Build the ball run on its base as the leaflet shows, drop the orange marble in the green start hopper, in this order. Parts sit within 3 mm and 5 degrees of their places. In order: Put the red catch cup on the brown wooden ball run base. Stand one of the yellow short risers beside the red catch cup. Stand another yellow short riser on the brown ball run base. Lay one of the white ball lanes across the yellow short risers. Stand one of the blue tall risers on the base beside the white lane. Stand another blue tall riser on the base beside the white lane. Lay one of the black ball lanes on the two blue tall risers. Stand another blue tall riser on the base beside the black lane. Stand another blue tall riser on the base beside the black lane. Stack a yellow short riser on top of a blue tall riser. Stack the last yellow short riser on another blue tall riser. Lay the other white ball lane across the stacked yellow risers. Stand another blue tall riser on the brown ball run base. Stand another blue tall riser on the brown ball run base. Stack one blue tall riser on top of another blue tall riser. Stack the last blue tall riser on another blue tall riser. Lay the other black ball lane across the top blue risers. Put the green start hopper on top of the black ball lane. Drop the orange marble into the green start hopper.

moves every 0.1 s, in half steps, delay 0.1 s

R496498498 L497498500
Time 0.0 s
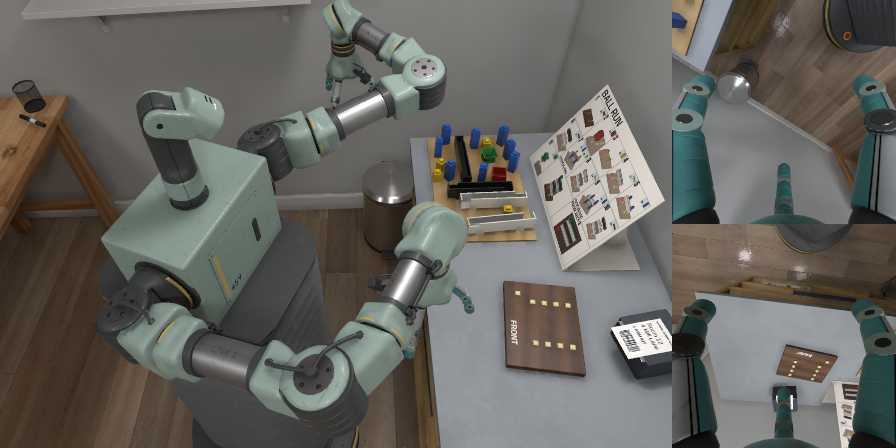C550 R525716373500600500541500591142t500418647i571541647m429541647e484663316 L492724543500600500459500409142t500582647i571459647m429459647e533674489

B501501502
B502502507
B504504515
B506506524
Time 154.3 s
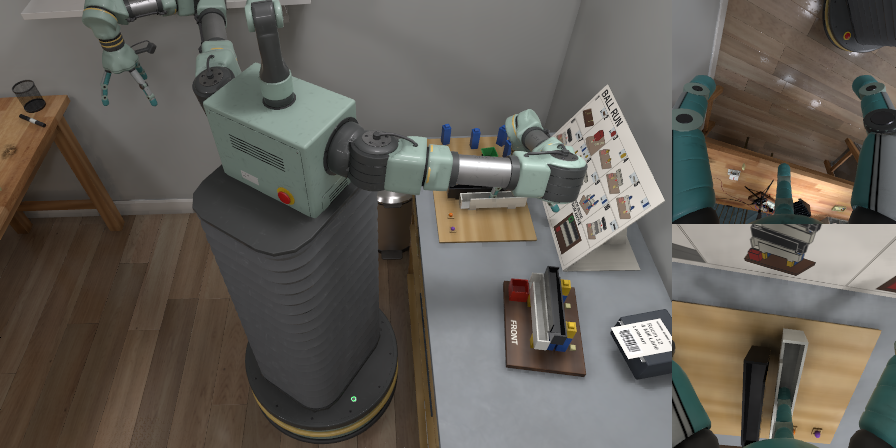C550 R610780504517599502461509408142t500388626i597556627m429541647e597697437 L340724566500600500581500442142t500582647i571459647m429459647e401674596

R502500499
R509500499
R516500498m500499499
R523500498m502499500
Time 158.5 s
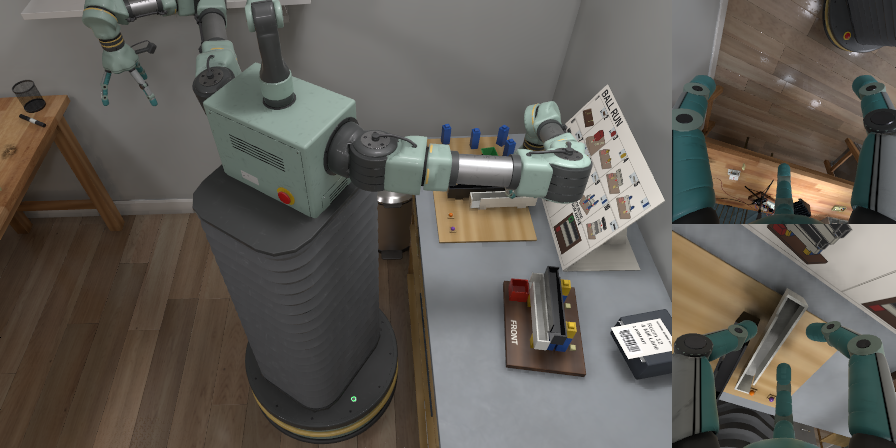C550 R608772500500600500498500400055t500460646i529517646m471516646e597693433 L340724566500600500581500442142t500582647i571459647m429459647e401674596

R499524498t500503500i504502501m496503501
R499536498
R499538498
R499528498
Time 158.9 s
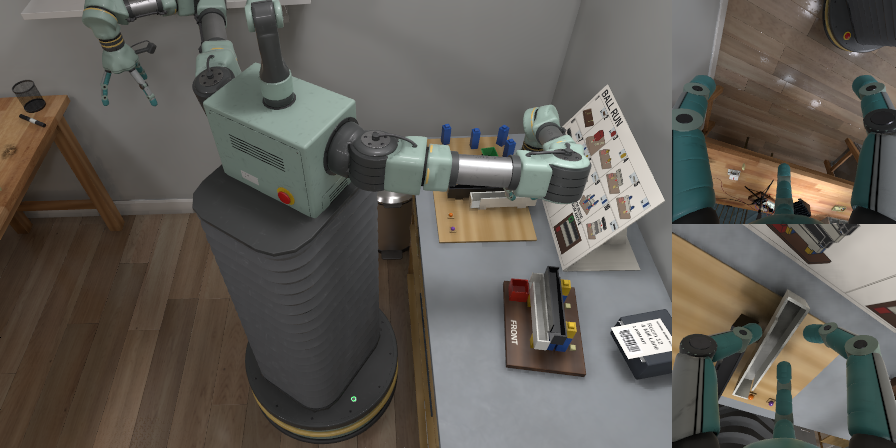C550 R608776500500600500498500400051t500465646i528516646m472517646e597694434 L340724566500600500581500442142t500582647i571459647m429459647e401674596

Rm499500500
hold
hold
R499498498t500503500i496498500m502499500
Rt500510500i493496501m507496501
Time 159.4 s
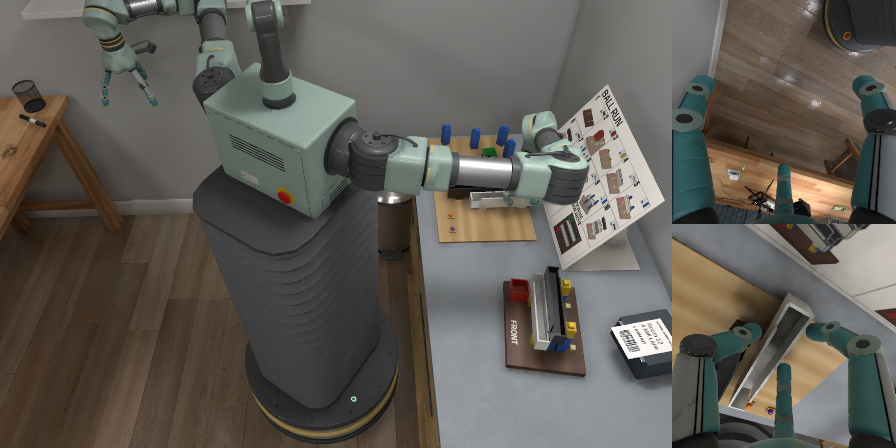C550 R608780500500600500498500400053t500465646i530517646m470517646e596696435 L340724566500600500581500442142t500582647i571459647m429459647e401674596

Ri492496501
Ri492495500m508495500
Ri493496499m508496499
Rt500503500i491494498m508496499
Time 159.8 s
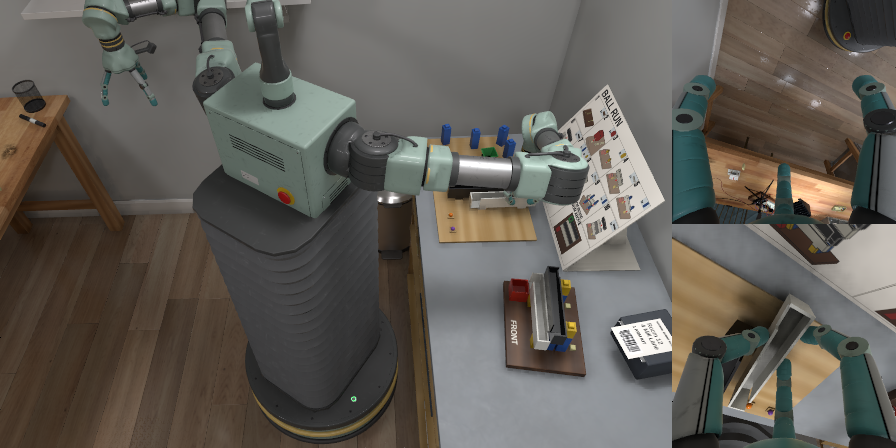C550 R608780500500600500498500400037t500474647i522513647m477513647e596696435 L340724566500600500581500442142t500582647i571459647m429459647e401674596

Rt500505500i490493497m509494498
Rt500507500i490493497m509493498
Rt500509499i491492497m508492498
Rt500512497i494492497m506493497
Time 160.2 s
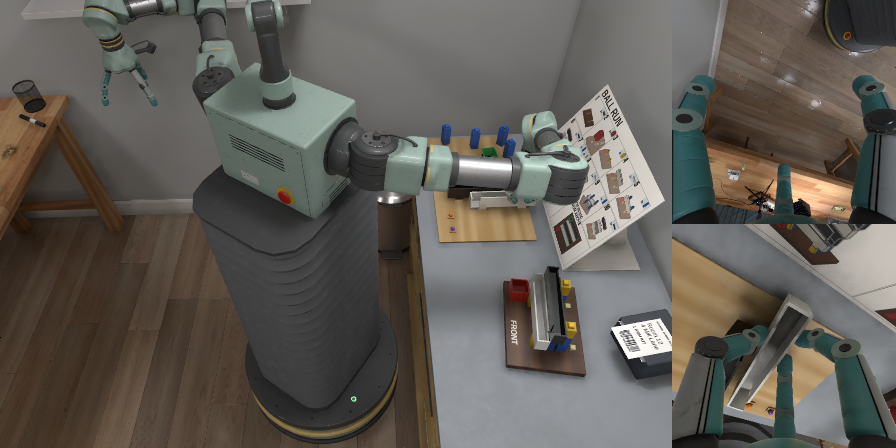C550 R608780500500600500498500400028t500473648i516511647m483511647e596696435 L340724566500600500581500442142t500582647i571459647m429459647e401674596

Rt500513495i497493497m504493497
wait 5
R500500497
hold
hold
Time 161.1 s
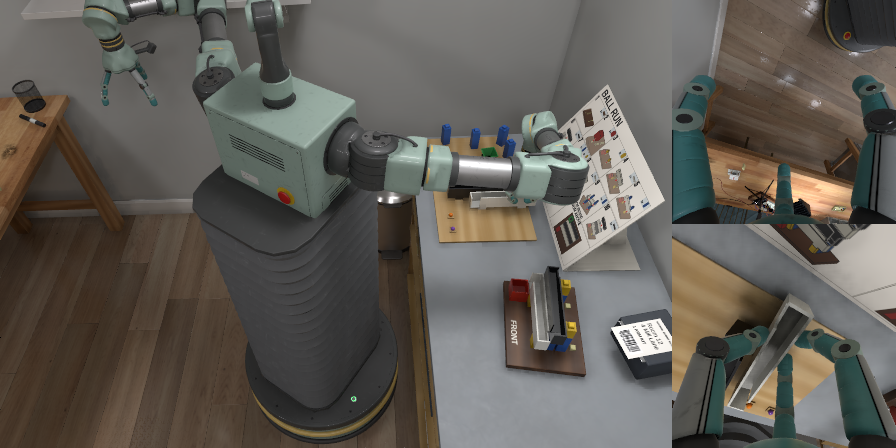C550 R608780500500600500498500400027t500474648i516511646m484511647e596696435 L340724566500600500581500442142t500582647i571459647m429459647e401674596

R499474496
R500448490500502500500
R499420468502514499500
R498410440500528500500
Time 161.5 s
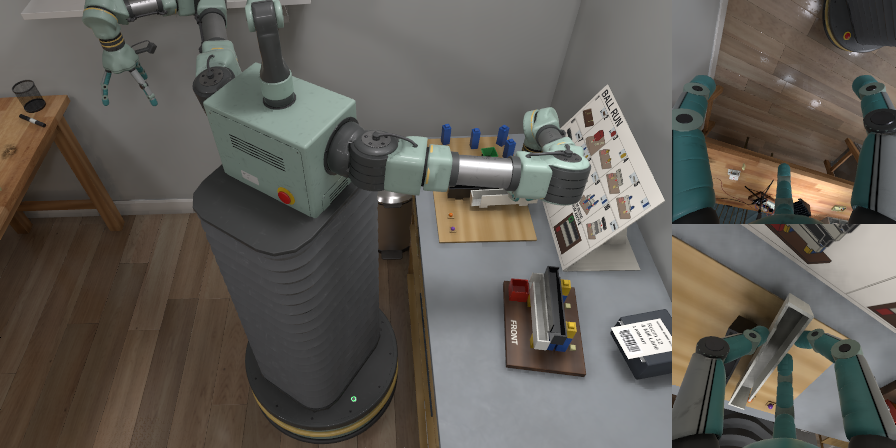C550 R609775499500600500497500400027t500474648i516511646m484511647e596695433 L340724566500600500581500442142t500582647i571459647m429459647e401674596

R498420405500544500500
R496438382500554500500
R496452369499560498500
R497456366499560498500
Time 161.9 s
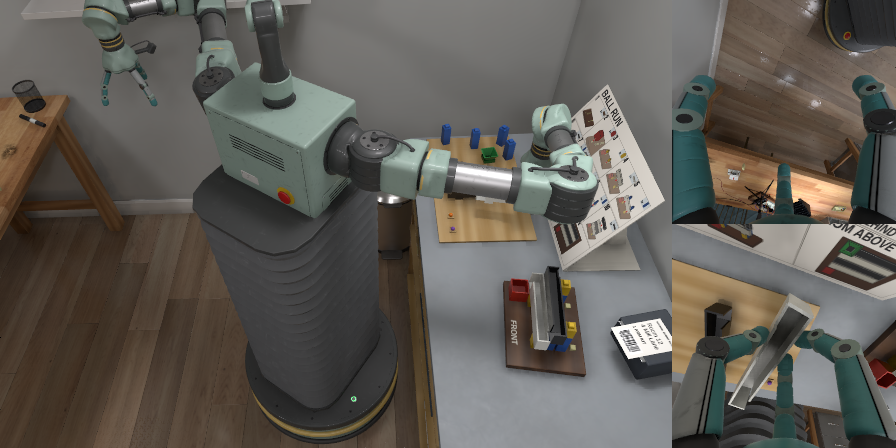C550 R608762483501600500471501404027t500474648i516511646m484511647e594690418 L340724566500600500581500442142t500582647i571459647m429459647e401674596

R498456368500560500500
R498456368500562500500
R498454368502562499500
R497456366499562498500e425506401
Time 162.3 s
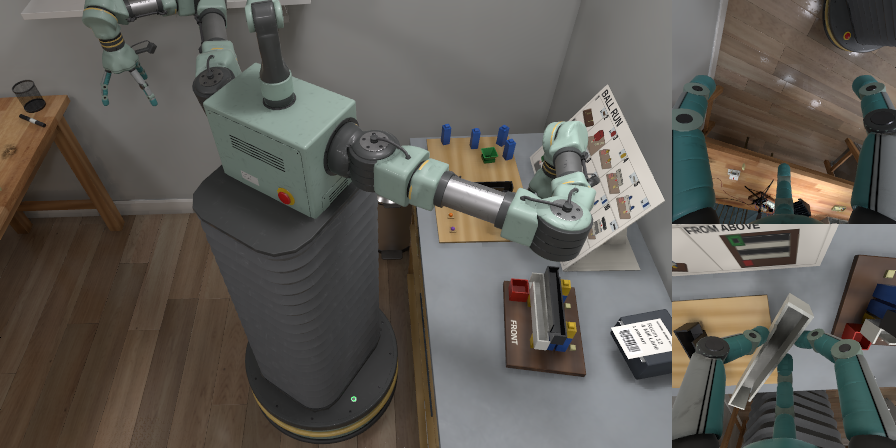C550 R608755460502600500438501421027t500474648i516511646m484511647e584688396 L340724566500600500581500442142t500582647i571459647m429459647e401674596

R497456366499560498500e422510406
R495456368500562500500e422512416
R495456368502562499500e420506424
R497456366502562499500e417506430
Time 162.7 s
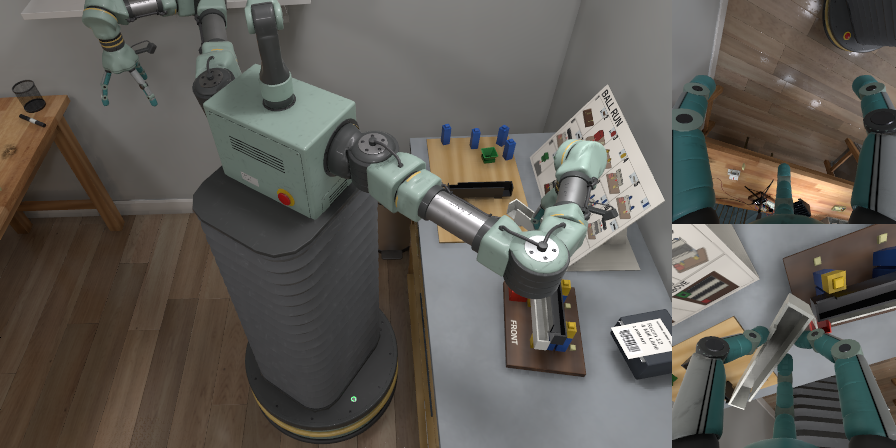C550 R608746433503600500411502454027t500474648i516511646m484511647e566690375 L340724566500600500581500442142t500582647i571459647m429459647e402674596

R497456366502560499500
R498456368502560499500
R495458368500562500500
R496464372499560498500e436490463
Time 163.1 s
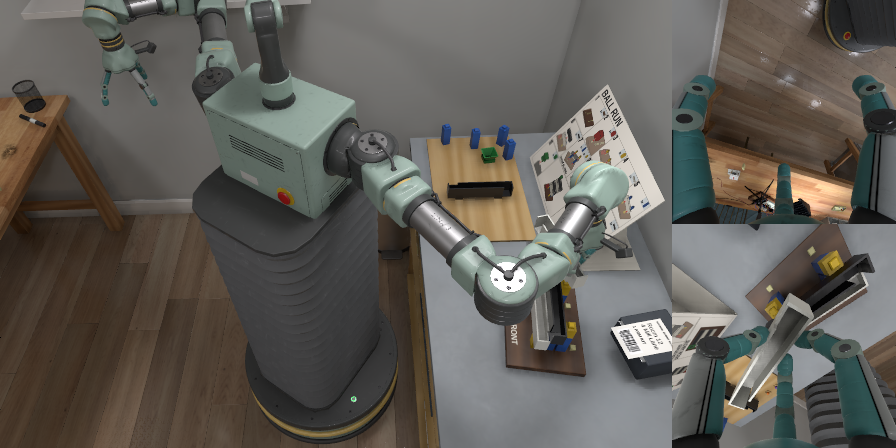C550 R607739410503600501401503489027t500474648i516511646m484511647e552689365 L340724566500600500581500441142t500582647i571459647m429459647e402674597

R496498389499552498500e444510471
R496540414500540497500
R498564450500524500500
R500564476500510500500
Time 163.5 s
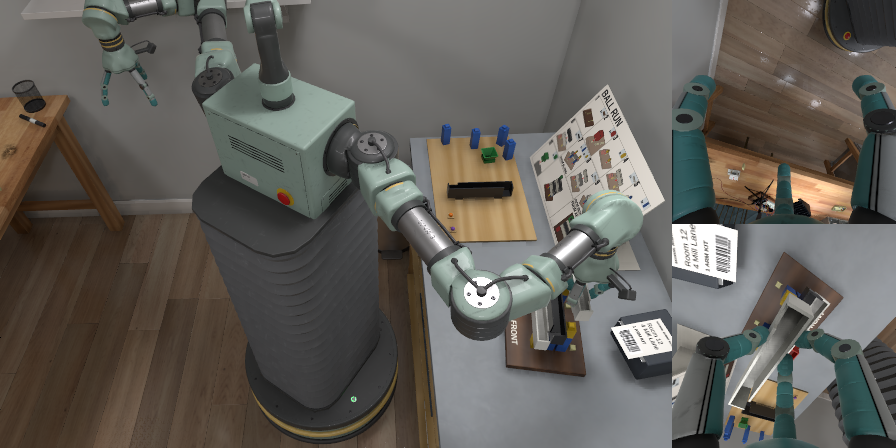C550 R607741395504600500401504515027t500474648i516511646m484511647e545691361 L340724566500600500581500442142t500582647i571459647m429459647e402674597

R501542494
hold
R497502500
hold
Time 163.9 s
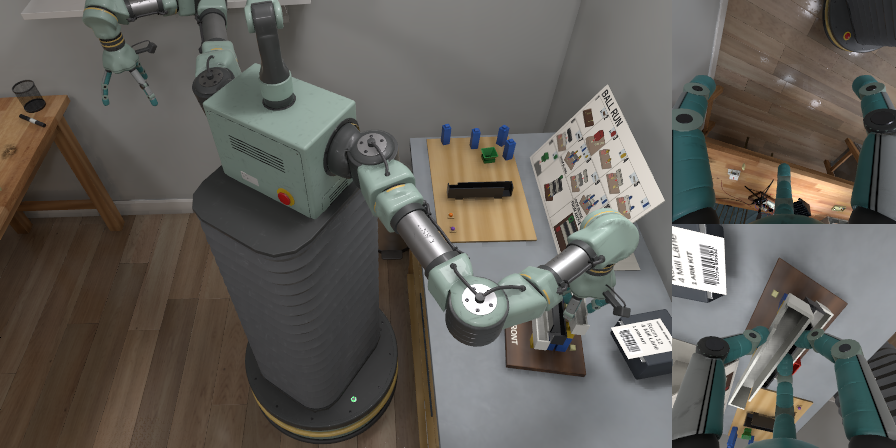C550 R607749393504600500402504517027t500474648i516511646m484511647e543695361 L340724566500600500581500441142t500582647i571459647m429459647e402674597

hold
hold
hold
R499500498503500500500
R499504498504500499500
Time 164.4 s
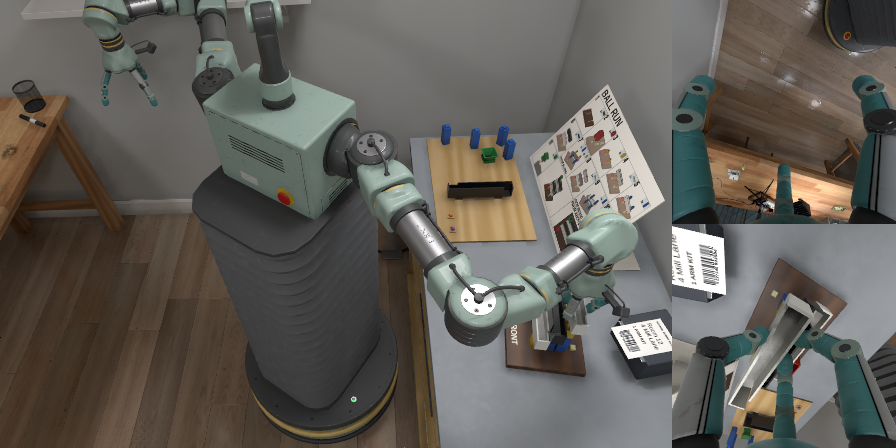C550 R607749393504600500401504517027t500474648i516511646m484511647e543695361 L340724566500600500581500442142t500582647i571459647m429459647e402674597

R499508498506500501500
R499510498504500502500
R499508498502500503500
R500508500
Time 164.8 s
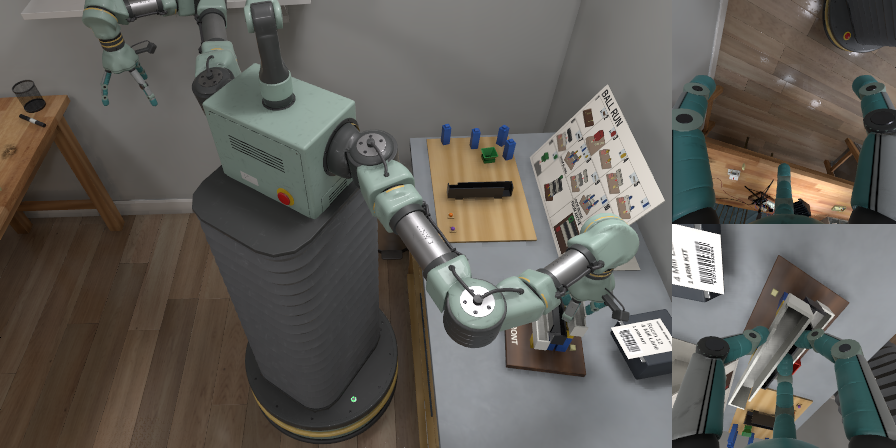C550 R607751393503600502401502517027t500474648i516511646m484511647e543696361 L340724566500600500581500442142t500582647i571459647m429459647e402674597

R499506498500500503500
R499506498
R497506500499500498500
R494508499500500493500
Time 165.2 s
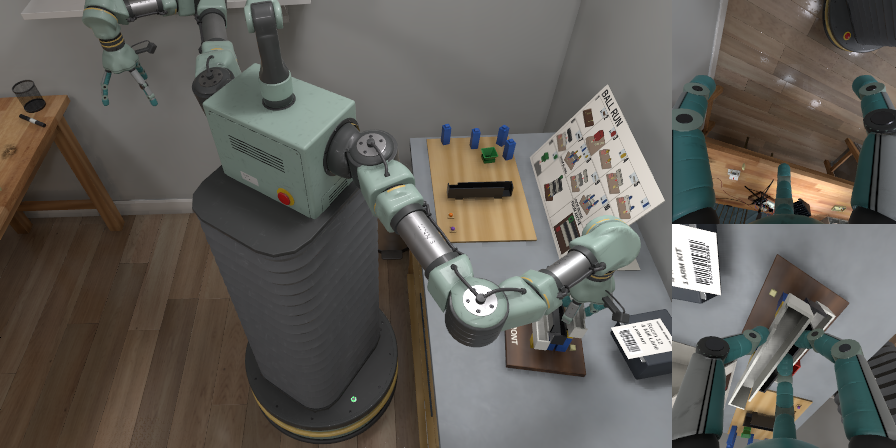C550 R607752393501600502401501517027t500474648i516511646m484511647e543696361 L340724566500600500581500442142t500582647i571459647m429459647e402674597

R494508499
R494506499500502493500e488518497
hold
R497502500
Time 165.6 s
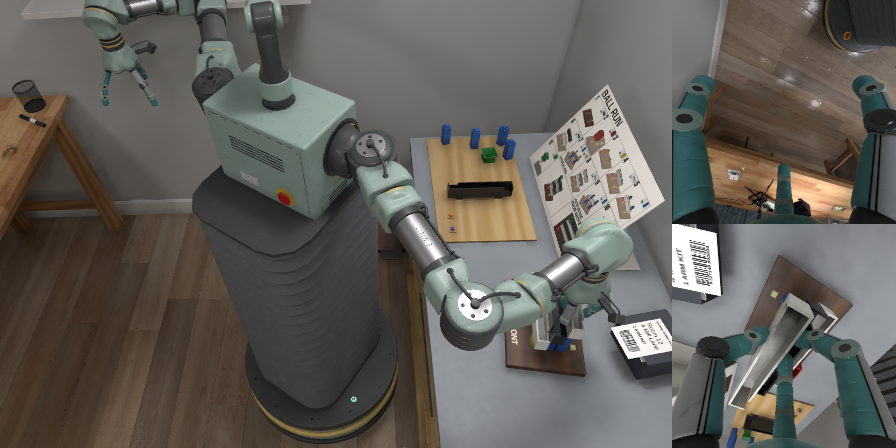C550 R607754393505600501402505517027t500474648i516511646m484511647e542698360 L340724566500600500581500442142t500582647i571459647m429459647e402674597

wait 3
R498500497t500501499i501500500m499500500
R498498497t500499500i499500500m500500501
Rt500499500i501501500m499501500
Rt500498500i503501500m498501500
Rt500497500i504501500m496501500
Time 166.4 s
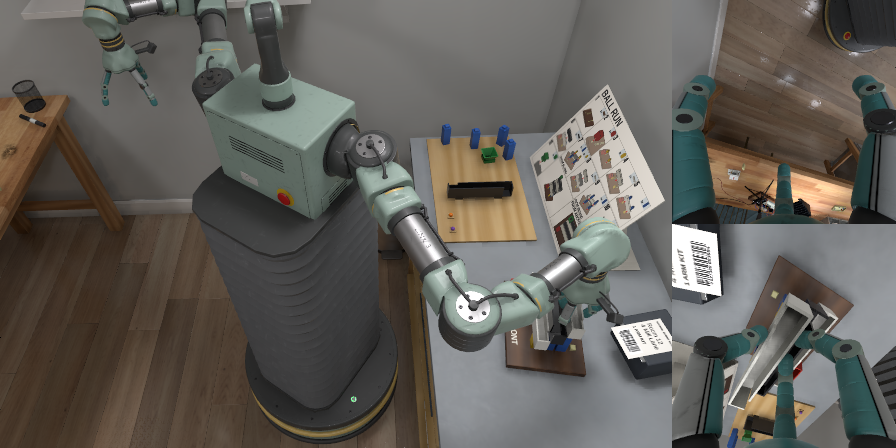C550 R607754393506600501402506518030t500472648i516512646m483512647e541699360 L340724566500600500581500442142t500582647i571459647m429459647e402674597

Rt500493499i509504500m490504499
Rt500492499i512506500m487506499
Rt500495499i510505500m490505499
Rt500499499
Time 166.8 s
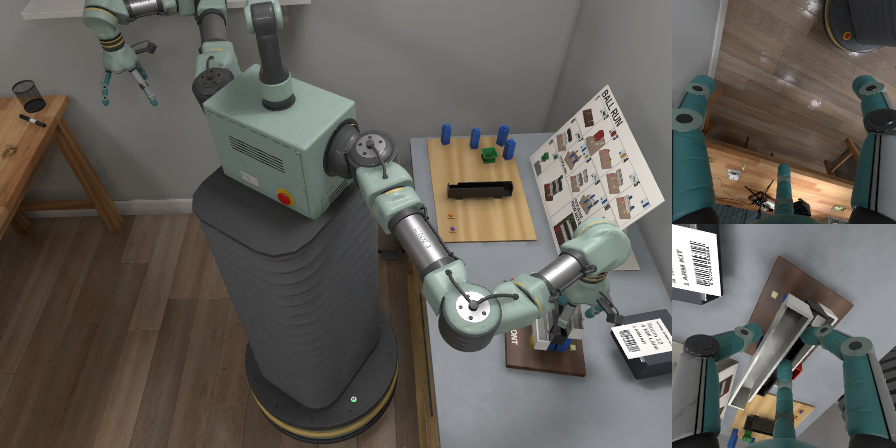C550 R606754393506600501402506518048t500464647i525516646m474516646e541699360 L340724566500600500581500442142t500582647i571459647m429459647e402674597

Ri503501500
R499480498m499500500
R498456501
R500438524503504500500
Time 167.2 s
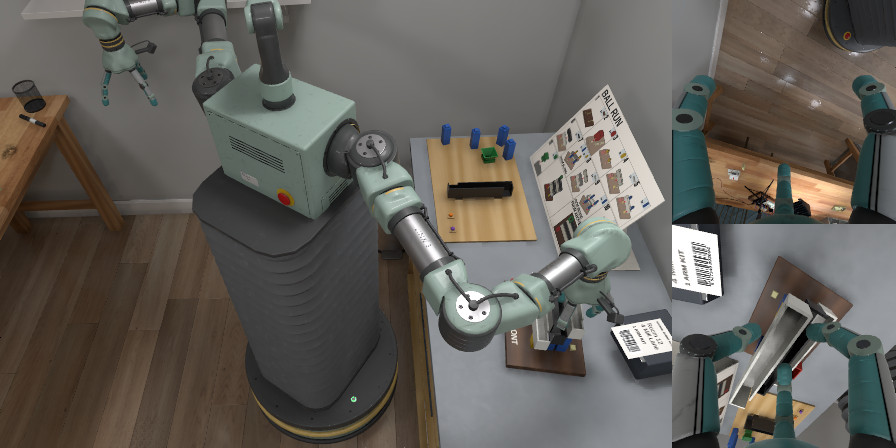C550 R607752393506600501402506518054t500465646i530518646m470518646e541698360 L340724566500600500581500442142t500582647i571459647m429459647e402674597

R501436559507510502500e535482514
R502456595509518506500e553502526
R503484616512524506500e566516536
R504504628513526508500e571524543
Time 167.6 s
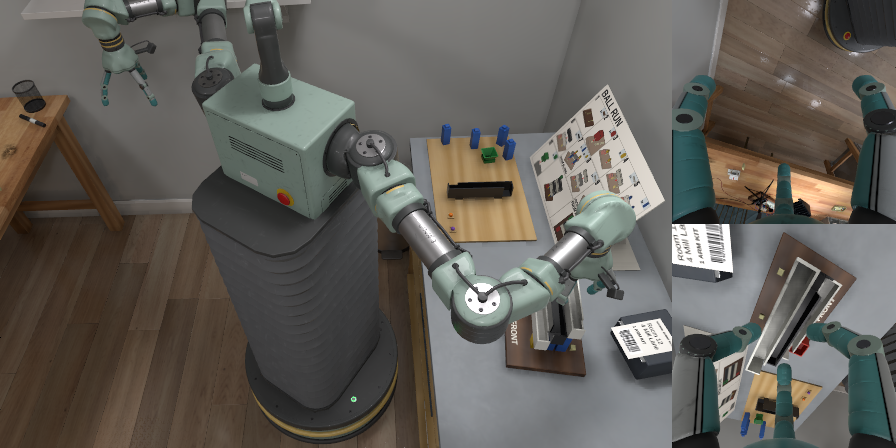C550 R607743404504600505403503525054t500465646i530518646m470518646e546695362 L340724566500600500581500442142t500582647i571459647m429459647e402674597

R505514632513528508500e571528547
R505512632514528509500e572526551
R504514631514528509500
R504512631514528509500
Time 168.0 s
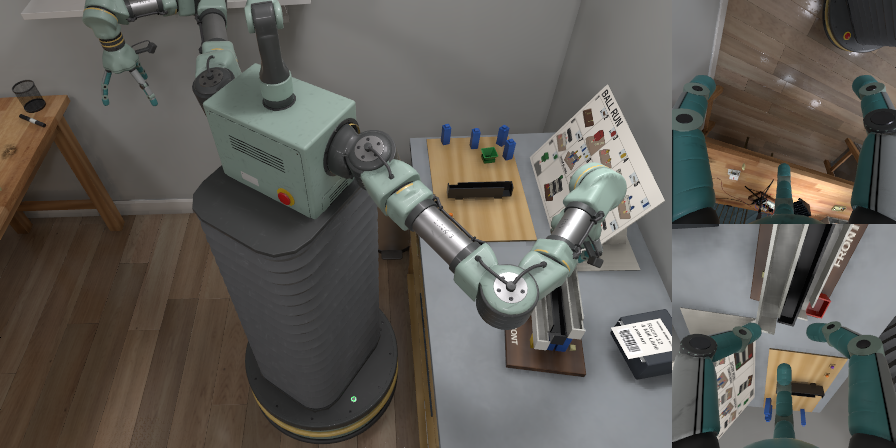C550 R608746428501599512409496541054t500465646i530518646m470518646e558700370 L340724566500600500581500442142t500582647i571459647m429459647e402674597

R505514632514526509500
R505512632514526509500
R503514634514528509500
R504512631513528511500
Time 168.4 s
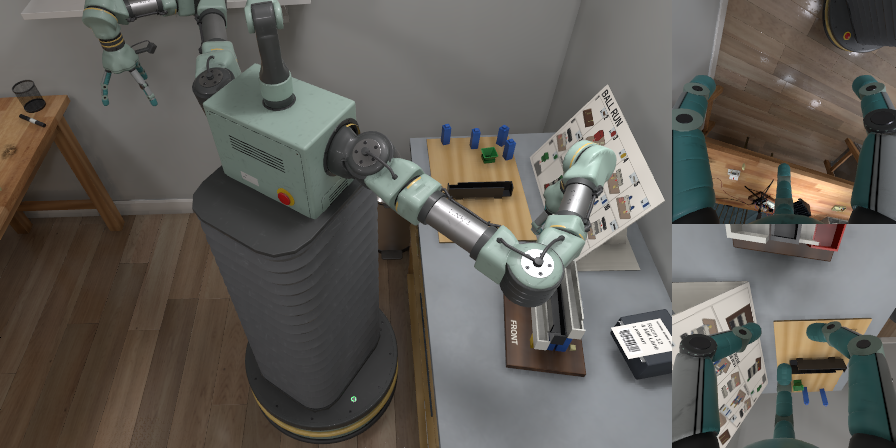C550 R609748452497598520417487554054t500465646i530518646m470518646e571699380 L340724566500600500581500442142t500582647i571459647m429459647e402674596

R504514631513528511500
R505514632514528512500
R503514634514528512500
R505514632512526513500e557452602 Le503498500
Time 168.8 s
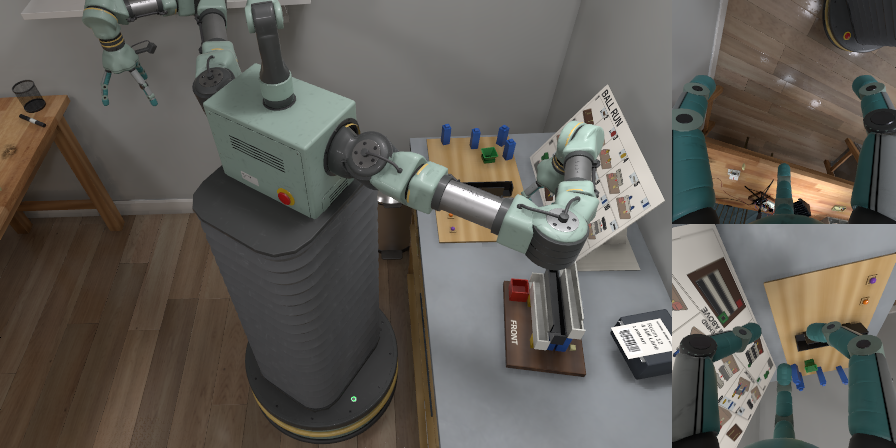C550 R610751475495596527428477566054t500465646i530518646m470518646e582690394 L340724566500600500581500442142t500582647i571459647m429459647e402674596

R505514632512526513500
R503516634513526515500
R505516635513526515500
R505516635513526515500
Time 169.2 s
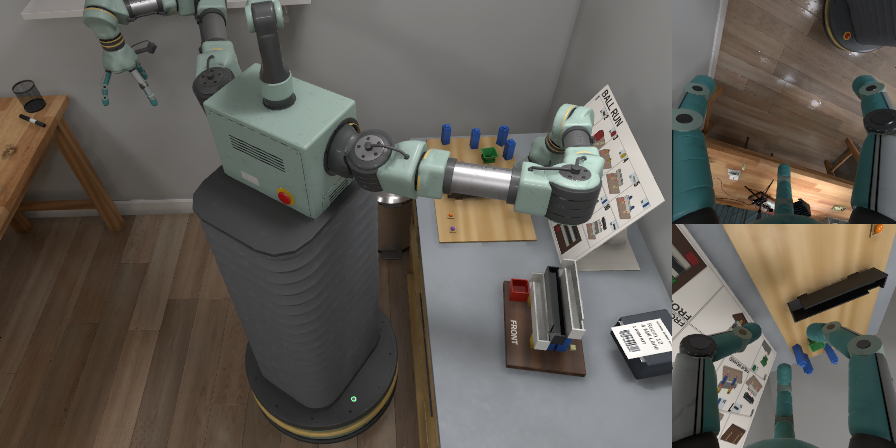C550 R611754499491594534442467574054t500465646i530518646m470518646e591683412 L340724566500600500581500442142t500582647i571459647m429459647e402674596

R505516635513526515500
R505516632512526516500
R505514632512526516500
R504514631510524517500e507518621
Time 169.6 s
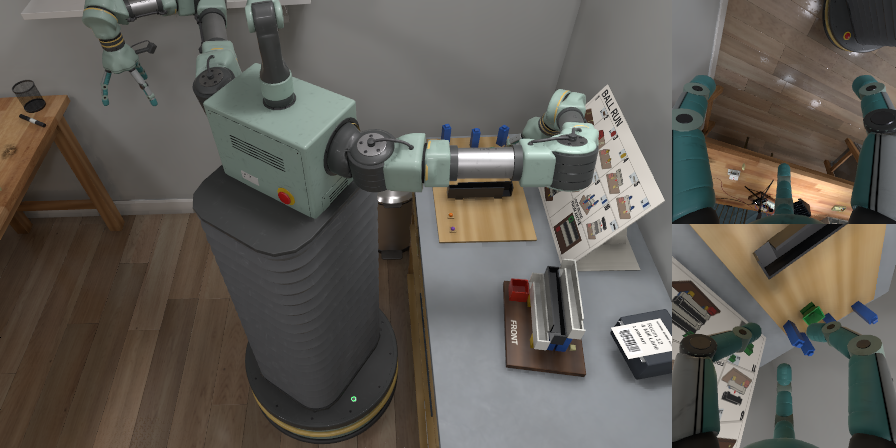C550 R612757523488590542458457580054t500465646i530518646m470518646e596683432 L340724566500600500581500442142t500582647i571459647m429459647e401674596

R504514628510524517500e501524620
R504522604509518513500e496526600
R502532568506514508500e493532569
R501528532
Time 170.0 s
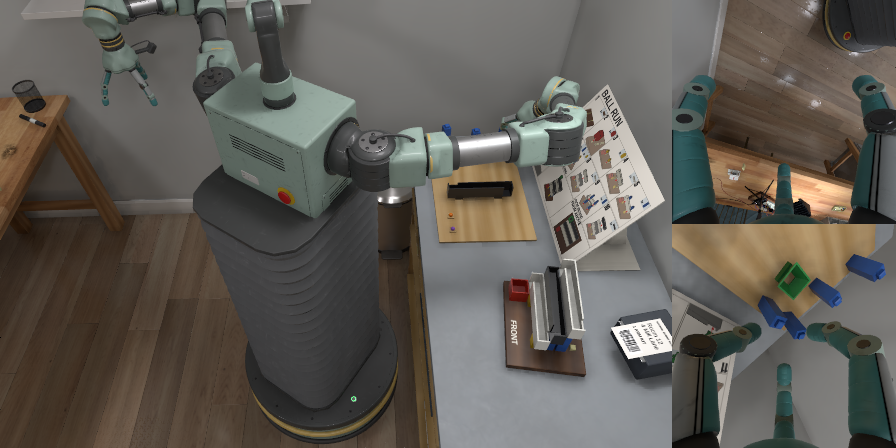C550 R612760544485586548473450582054t500465646i530518646m470518646e597686452 L340724566500600500581500442142t500582647i571459647m429459647e401674596

R500514510
hold
hold
hold
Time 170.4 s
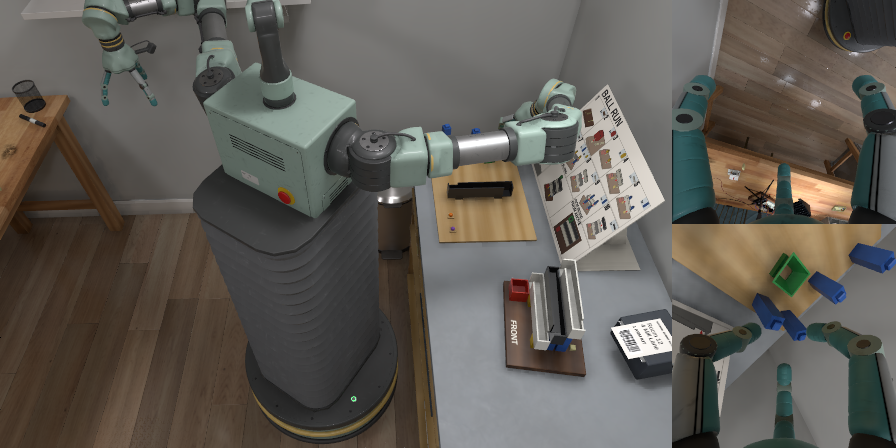C550 R613763547485586549475449582054t500465646i530518646m470518646e597689456 L340724566500600500581500442142t500582647i571459647m429459647e401674596

R500514497t500501500i499499500m501499500
R500532497501500502500t500510500i496497500m508495500
R499550498t500505500m503498500
R499558498t500505500i496498500m504498500
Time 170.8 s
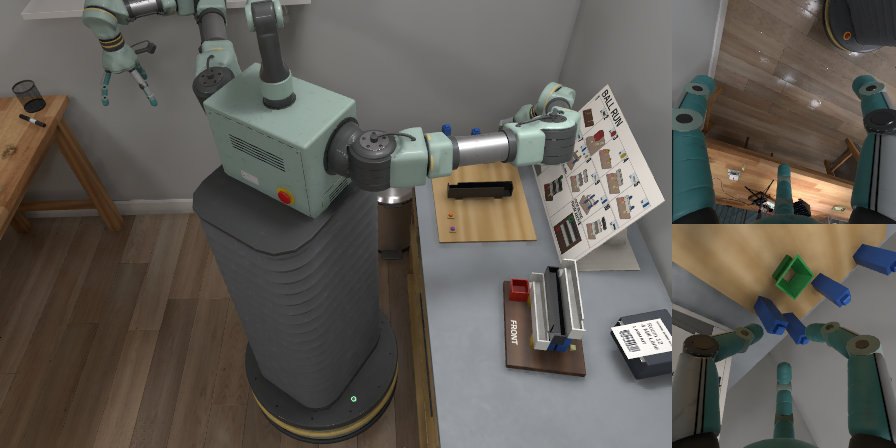C550 R613767547485586549475449582047t500470647i528516646m473516646e597691456 L340724566500600500581500442142t500582647i571459647m429459647e401674596

R498554497t500503500i496498500m503498500
R498542497i496498500
R500522497t500503499i497498499m503498499
R500508497t500508497i489494496m510494496
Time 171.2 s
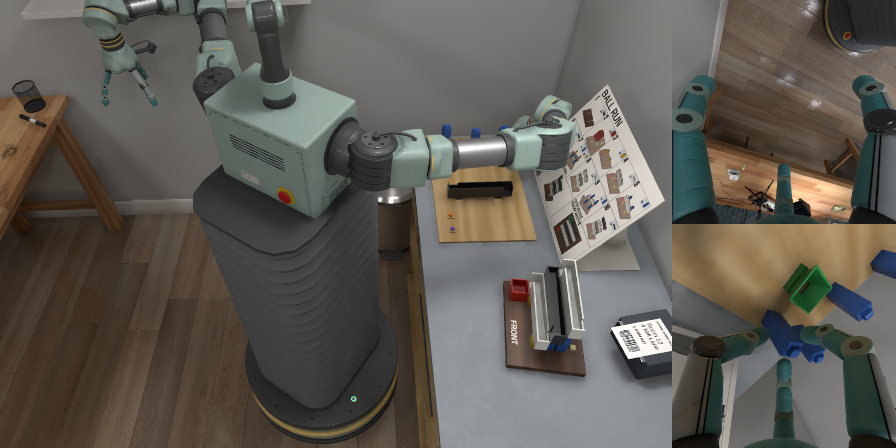C550 R613776547484586549475448582038t500474646i524514646m477514646e596697458 L340724566500600500581500442142t500582647i571459647m429459647e401674596

Rt500502499i498498499m503498499
Rt500505499i493496498m507496498
Rt500496502i504502502m496503502
Ri504502502
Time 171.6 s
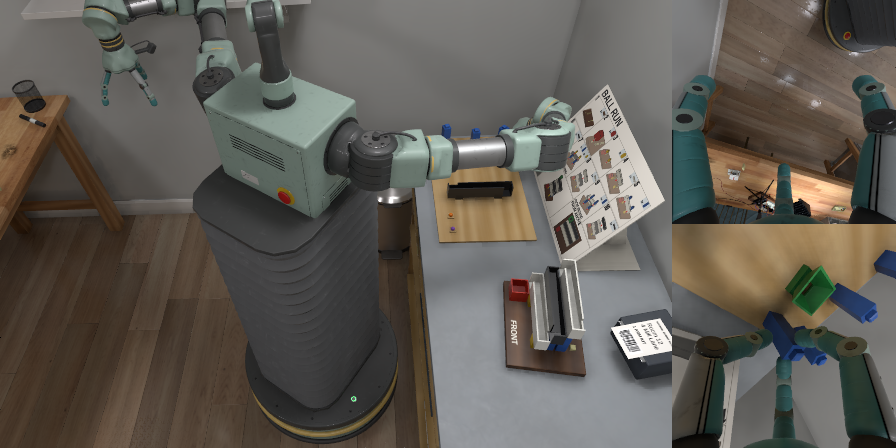C550 R613777547485586549475448582026t500479645i518510644m482510644e596698459 L340724566500600500581500442142t500582647i571459647m429459647e401674596

Rt500500501m496503502
Rt500504501m498501501
hold
Rt500504500m499500500
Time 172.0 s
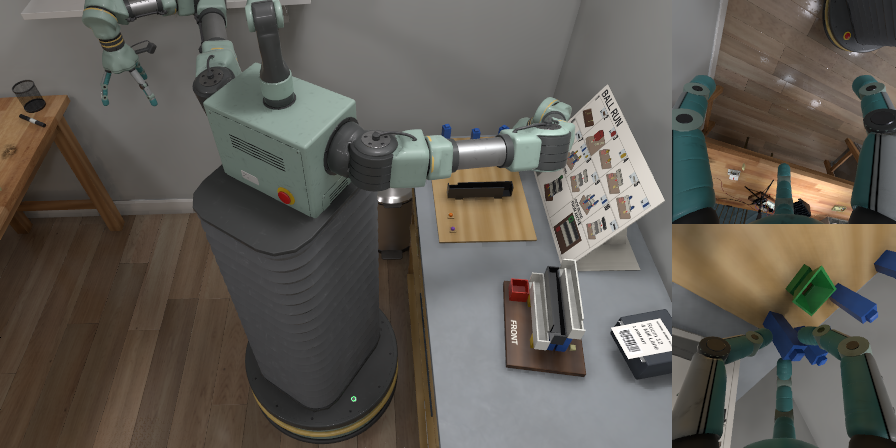C550 R613777547485586549475448582032t500478647i522513646m478513646e596698459 L340724566500600500581500442142t500582647i571459647m429459647e401674596

Rt500505500
Rt500505500
Rt500505500
Rt500505500
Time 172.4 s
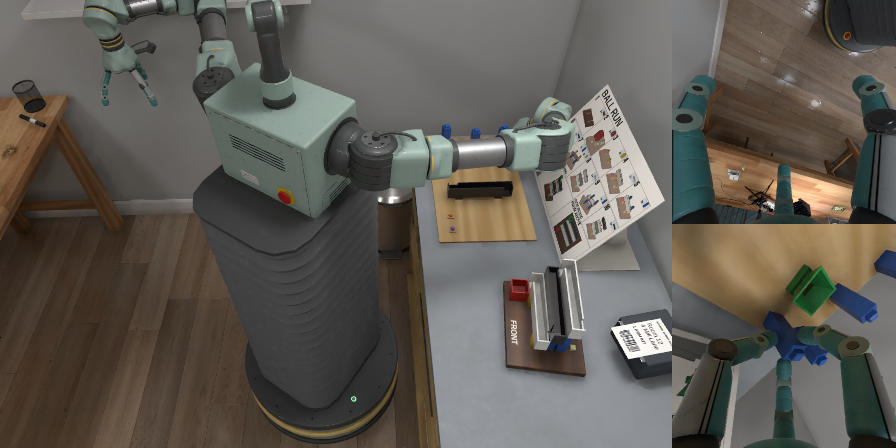C550 R613777547485586549475448582029t500484647i522513646m477513646e596698459 L340724566500600500581500442142t500582647i571459647m429459647e401674596

Rt500505500
Rt500505500
Rt500505500
Rt500505500
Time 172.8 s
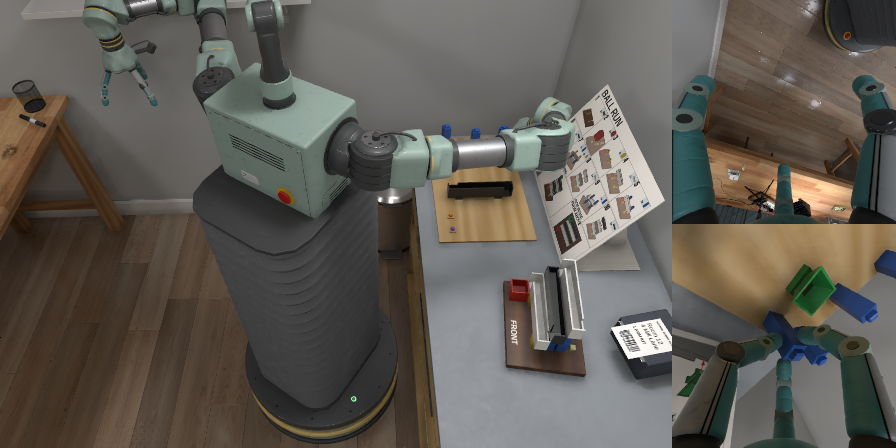C550 R613777547485586549475448582025t500490647i522513646m477513646e596698459 L340724566500600500581500442142t500582647i571459647m429459647e401674596

Rt500505500
Rt500503498i495498499m504497499
Rt500502499i497499500m502499500
Rt500501500i496498500m504498500
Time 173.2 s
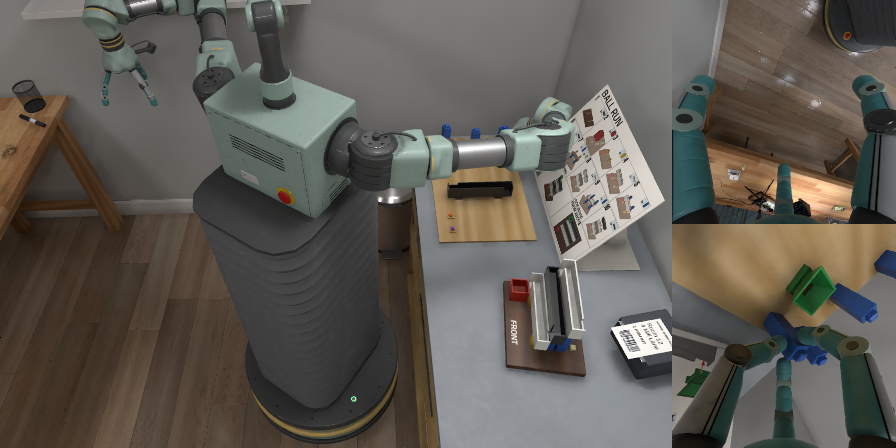C550 R613777547485586549475448582020t500495646i521512646m479512646e596698459 L340724566500600500581500442142t500582647i571459647m429459647e401674596

Ri497498501m503498501
Ri497498500m503498500
Ri496497500m504498500
Ri499500500m505498500
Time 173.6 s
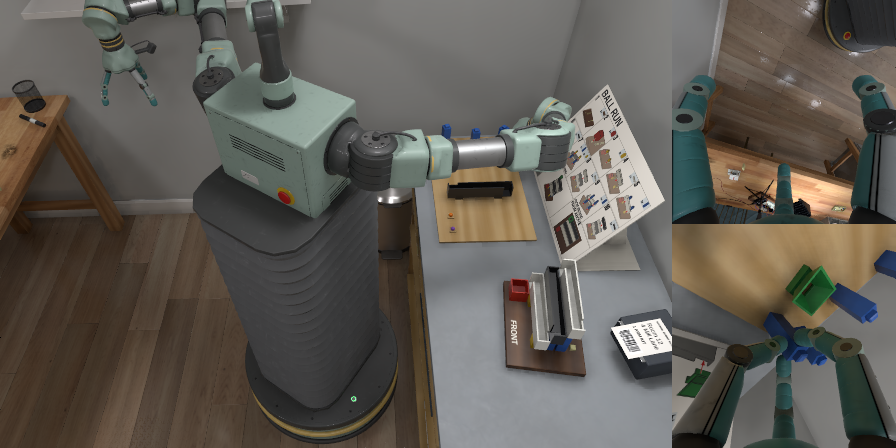C550 R613777547485586549475448582015t500495647i518510647m482510647e596698459 L340724566500600500581500442142t500582647i571459647m429459647e401674596

Rt500504497i494497497m506497497
R499498498t500509495i488494494m511494494
Rt500511494i485492492m514492492
Rt500507496i488494494m511495494
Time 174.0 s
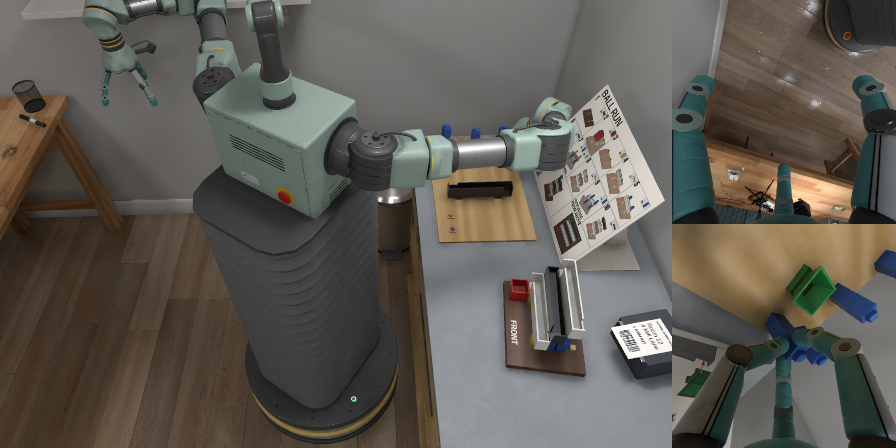C550 R613777547485586549475448582011t500498645i517509646m484509646e596698459 L340724566500600500581500442142t500582647i571459647m429459647e401674596

Rt500506497m511495495
Rt500505497
hold
Rm511496495
hold
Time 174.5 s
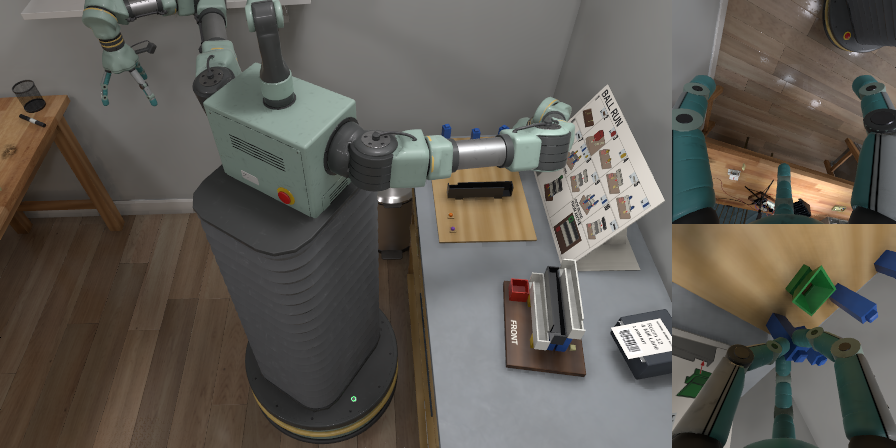C550 R613777547485586549475448582010t500498645i517509646m484509646e596698459 L340724566500600500581500442142t500582647i571459647m429459647e401674596

hold
hold
R499496498
hold
Ri487495494
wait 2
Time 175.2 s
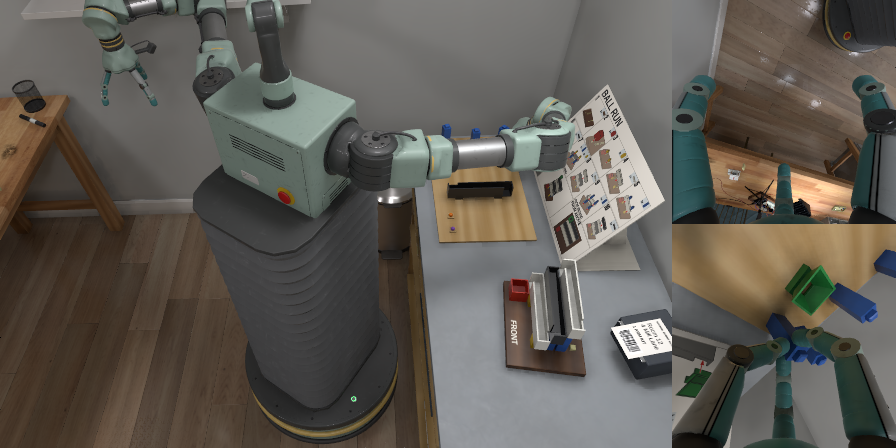C550 R613777547485586549475448582010t500498645i517509646m484509646e596698459 L340724566500600500581500442142t500582647i571459647m429459647e401674596

R501476487500498500500
R503458470499494498500
R509452434498486497500
R513462399495476496500
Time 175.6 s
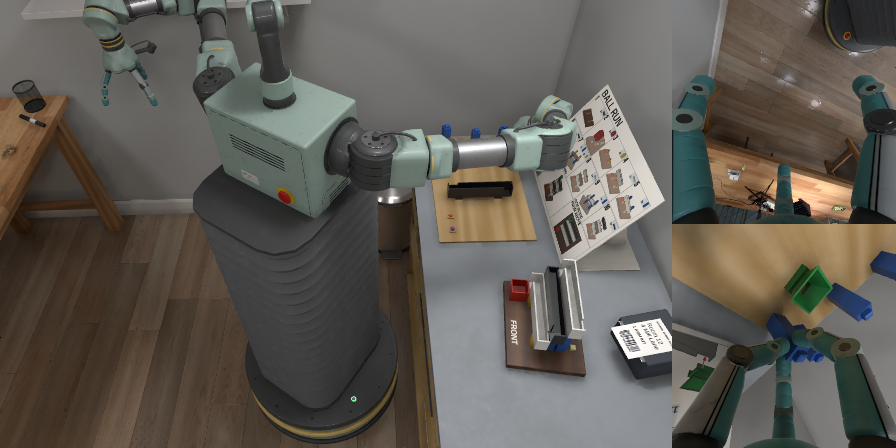C550 R613774546484586549474449582010t500498645i517509646m484509646e596696457 L340724566500600500581500442142t500582647i571459647m429459647e401674596

R517472374495470496500
R518476365495468496500i486495493m513496494
R519476363495468496500t500507496i484494492m514495493
R519476363493468498500t500508495i483493491m516494492
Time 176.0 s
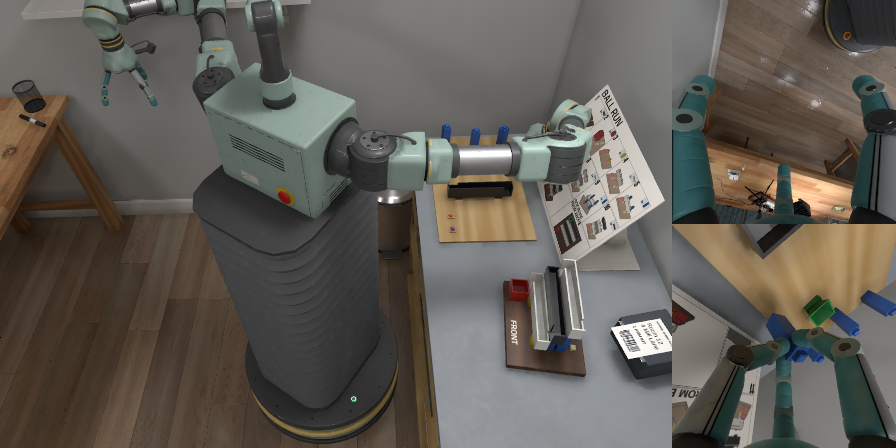C550 R616768524479588543458452577010t500498645i517509646m484509646e597691438 L340724566500600500581500442142t500582647i571459647m429459647e401674596

R517478364494468499500i482493491
R518476365494466499500m517494492
R518478365497466500500
R518476365497466500500t500504498i482494491m518494491
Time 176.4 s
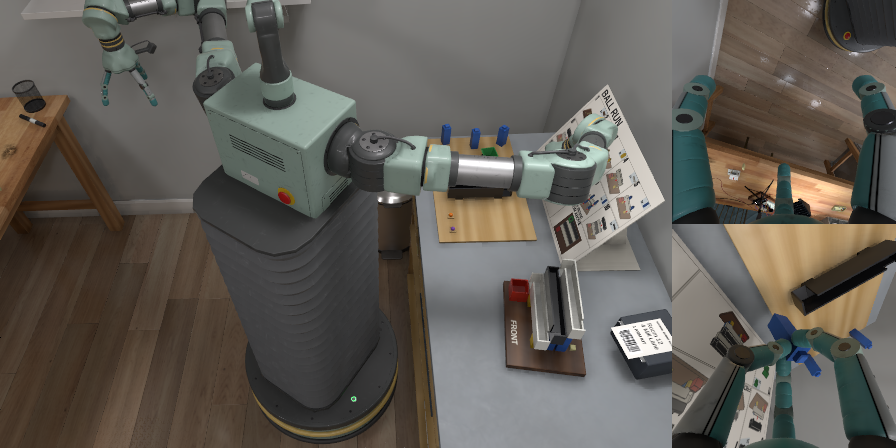C550 R619764500472589535443455569010t500502643i516508646m484508646e595689424 L340724566500600500581500442142t500582647i571459647m429459647e401674596

R517478364497468500500t500503499i481495491
R518476365498468501500
R518478365498466501500m519495491
R518476365498466501500i481495490
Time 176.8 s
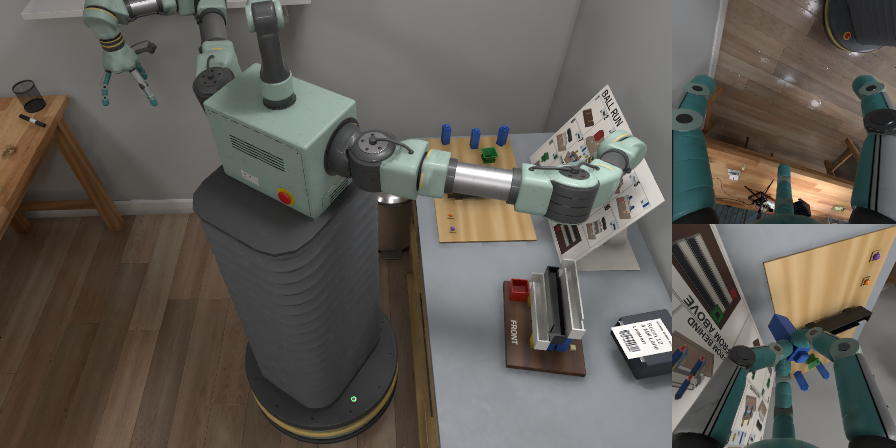C550 R623761476466590529431456557009t500502643i516508646m484508646e592688412 L340724566500600500581500442142t500582647i571459647m429459647e401674596

R518478365498466504500t500502499
R518476365498468504500i480496490
R518478365501466504500
R518478365501466504500
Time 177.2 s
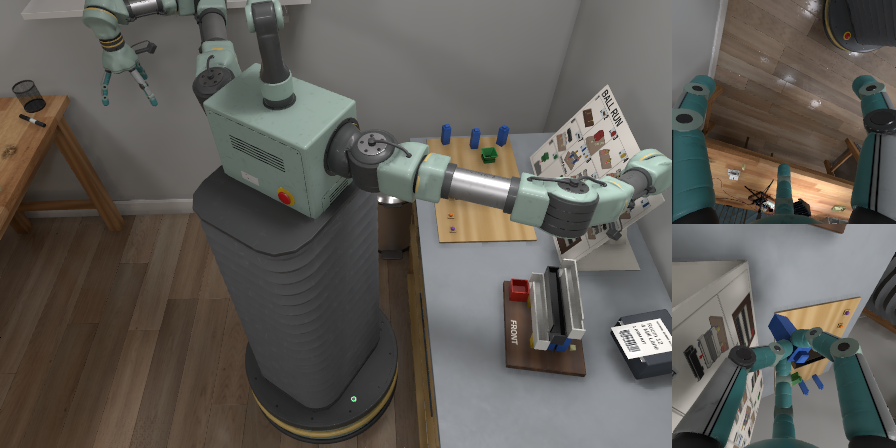C550 R625758455460589522423455544009t500502643i516508646m484508646e590688408 L340724566500600500581500442142t500582647i571459647m429459647e401674596

R518478365501466504500t500501500i481496491m519496491
R518480365501468504500
R512492370502468506500i481497490
R504512380502470506500i480497490m519496490
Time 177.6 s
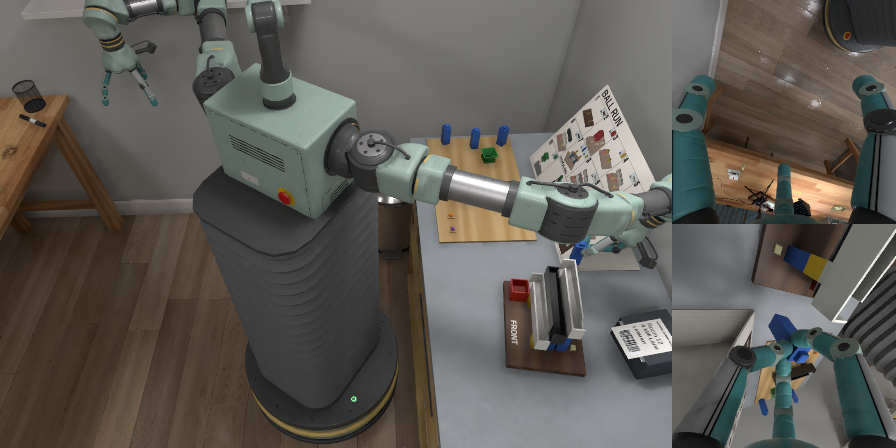C550 R629754431454588514417452528009t500502644i516508646m484509646e589688405 L340724566500600500581500442142t500582647i571459647m429459647e401674596

R487552418501478504500
R473584460m519496491
R467590489t499500500
R473572500
